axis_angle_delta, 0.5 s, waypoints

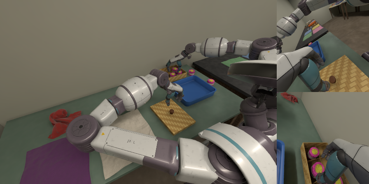R 913 -239 94, 1 0 -100, 70 71 1, 61, tips 21 17 153, 30 98 155, 5 98 154. L 531 49 143, 0 0 -100, -4 100 0, 62, tips 21 -17 153, 30 -99 155, 6 -99 155. Base. Camera 47 497 773, 70 -29 -65, -42 -90 -5

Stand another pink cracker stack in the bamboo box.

right position: -2.8 -2.0 4.4; rotation: -0.10 -0.02 1.00 0.5; gripper: 8.3; thumb: 0.0 -1.2 0.0; index: -0.1 1.3 0.0; middle: 0.1 1.2 0.0
left position: 0.0 0.0 0.0; gripper: 6.2; thumb: 0.0 0.0 0.0; index: 0.0 0.0 0.0
base: 0.0 0.0 0.0
